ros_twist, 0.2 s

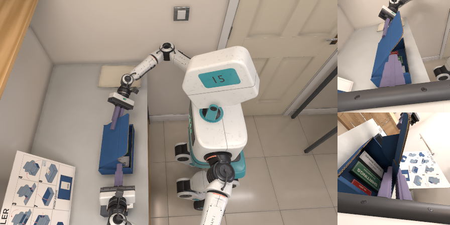R 516 -35 982, 21 95 -24, 68 3 73, 9. L 466 183 1032, 10 -91 -41, -99 -6 -11, 0. Base. Camera 278 501 2005, -3 -52 -86, -100 3 1

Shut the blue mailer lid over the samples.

right_twist: {linear: {x: 0.000, y: 0.000, z: 0.000}, angular: {x: 0.00, y: 0.00, z: 0.00}}
right_gripper: {position: 0.000}
left_twist: {linear: {x: -0.003, y: -0.061, z: 0.166}, angular: {x: 0.17, y: 0.32, z: 0.11}}
left_gripper: {position: 0.000}
cmd_vel: {linear: {x: 0.000, y: 0.000}, angular: {z: 0.00}}
